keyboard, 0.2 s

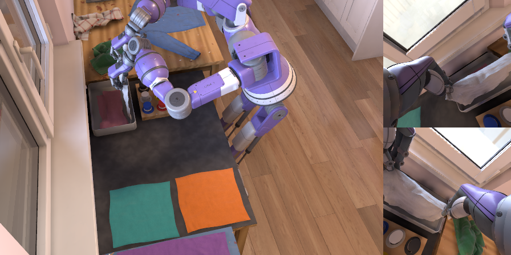R -321 1178 1350, 0 100 0, -98 0 -22, 0, tips 11 53 121, 20 43 123, 3 65 124, -13 52 122. L -310 1162 1172, 1 100 0, 98 -1 21, 0, tips 16 -36 125, 21 -49 125, 4 -45 124, -12 -47 122. Base. Camera 1392, 0 78 63, 100 1 0

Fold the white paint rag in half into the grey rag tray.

R> a6 f12 s1 j1 L> a5 f11 s1 q1 j1
